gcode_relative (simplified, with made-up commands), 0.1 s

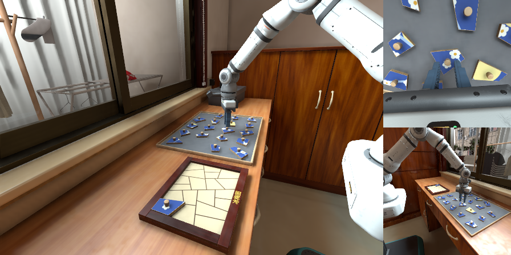R 617 -154 51, 0 1 -100, 57 -82 -1, 25. Camera 289 633 369, 53 -76 -37, -83 -56 -3

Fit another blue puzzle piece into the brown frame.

G91 G1 X0.0 Y0.0 Z-4.4
